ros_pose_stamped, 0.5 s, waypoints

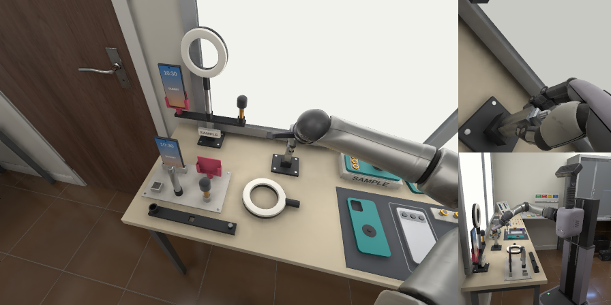R 531 -280 890, 1 1 -100, 92 -40 1, 15, tips 12 25 104, 20 53 105, 5 53 105, -9 36 47. Base. Head -10 48. Camera 128 -16 1360, 66 -12 -74, -17 -98 0
pose: {position: {x: 0.5315, y: -0.2798, z: 0.8900}, orientation: {x: -0.836, y: -0.548, z: -0.007, w: 0.000}}
gripper: {position: 0.0152}
thumb: {thumb_x: 0.0123, thumb_y: 0.0254, thumb_z: 0.1043}
index: {index_x: 0.0195, index_y: 0.0531, index_z: 0.1050}
middle: {middle_x: 0.0049, middle_y: 0.0533, middle_z: 0.1048}
ring: {ring_x: -0.0087, ring_y: 0.0358, ring_z: 0.0471}
base: {forward: 0.0000, left: 0.0000, turn_left: 0.000}
head: {pan: -0.175, tilt: 0.837}

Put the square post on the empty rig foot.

pose: {position: {x: 0.5301, y: -0.2796, z: 0.8737}, orientation: {x: -0.836, y: -0.548, z: -0.007, w: 0.000}}
gripper: {position: 0.0002}
thumb: {thumb_x: 0.0195, thumb_y: 0.0695, thumb_z: 0.0760}
index: {index_x: 0.0165, index_y: 0.0286, index_z: 0.0938}
middle: {middle_x: 0.0042, middle_y: 0.0299, middle_z: 0.0913}
ring: {ring_x: -0.0087, ring_y: 0.0358, ring_z: 0.0467}
base: {forward: 0.0000, left: 0.0001, turn_left: 0.000}
head: {pan: -0.172, tilt: 0.837}
